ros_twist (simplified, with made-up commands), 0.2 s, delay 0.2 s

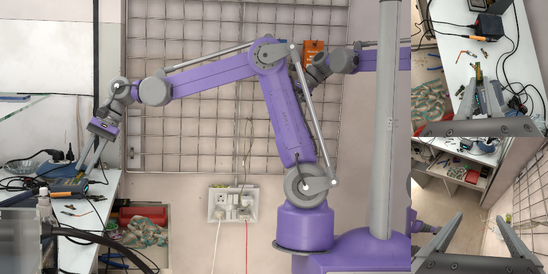R 392 166 337, -4 65 -76, 98 18 11, 80. L 70 764 225, -27 42 -87, 15 91 39, 17. Camera -1303 550 585, 98 -8 -19, -8 -100 4

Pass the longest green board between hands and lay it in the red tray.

right_twist: {linear: {x: -0.082, y: 0.265, z: -0.054}, angular: {x: 0.02, y: -0.30, z: 0.63}}
right_gripper: {position: 0.060}
left_twist: {linear: {x: 0.087, y: -0.071, z: 0.039}, angular: {x: 0.12, y: -1.44, z: 1.25}}
left_gripper: {position: 0.010}
